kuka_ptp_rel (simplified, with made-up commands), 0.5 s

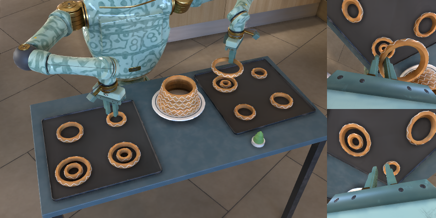R joints 103 43 -91 109 -124 108 74, 494 -180 130, 0 1 -100, -68 -74 0, 22. L joints 68 96 -54 133 127 -108 -62, 348 399 147, 0 1 -100, 71 -71 -1, 16. Torso joints 225. Base. Camera 1516 -326 1084, -69 24 -68, 32 95 0

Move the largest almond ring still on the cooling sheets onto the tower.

R: PTP_REL {A1 -2.45, A2 9.07, A3 -1.76, A4 -12.03, A5 0.75, A6 -5.00, A7 -13.29}
L: PTP_REL {A1 11.05, A2 -25.22, A3 -3.42, A4 4.31, A5 11.14, A6 -21.16, A7 38.49}
L: GRIP(9.5)
